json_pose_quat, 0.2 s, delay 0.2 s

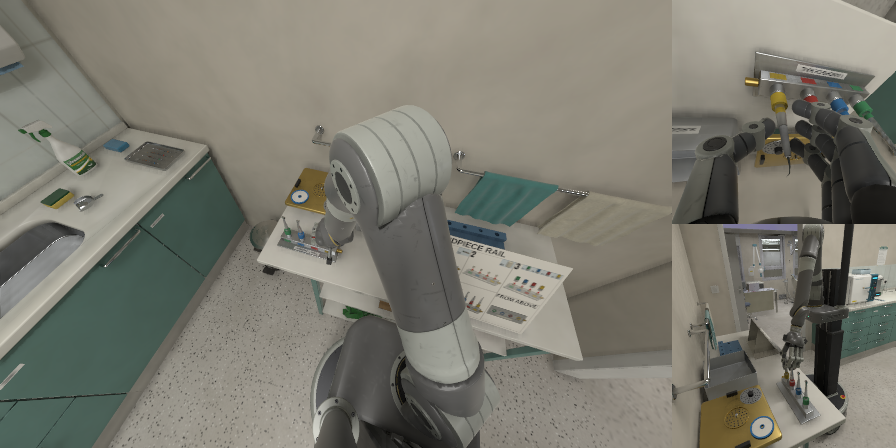R 443 360 136, 39 26 -88, -23 96 17, 26, tips 0 -24 175, 30 19 177, 0 26 178, -30 18 177. Base. Camera 9 181 903, 54 19 -82, 33 -95 0
{"arm": {"position": [0.443, 0.360, 0.136], "rotation": [0.214, -0.096, 0.966, 0.111], "gripper": 0.026, "thumb": [0.000, -0.024, 0.175], "index": [0.030, 0.019, 0.177], "middle": [0.000, 0.026, 0.178], "ring": [-0.030, 0.018, 0.177]}, "base": [0.000, 0.000, 0.000]}

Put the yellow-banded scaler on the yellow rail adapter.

{"arm": {"position": [0.423, 0.361, 0.183], "rotation": [0.211, -0.101, 0.967, 0.098], "gripper": 0.029, "thumb": [0.000, -0.028, 0.175], "index": [0.030, 0.024, 0.178], "middle": [0.000, 0.026, 0.177], "ring": [-0.030, 0.024, 0.177]}}
